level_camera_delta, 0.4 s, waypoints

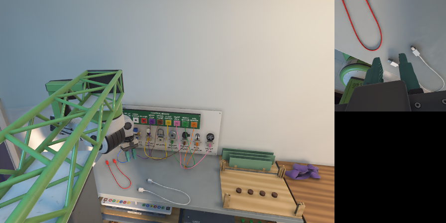R -219 770 1010, 7 99 -9, 83 0 56, 30. Base. Camera 930, 0 42 91, 100 0 0

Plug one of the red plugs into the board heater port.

R372539579532504518500 B500500500
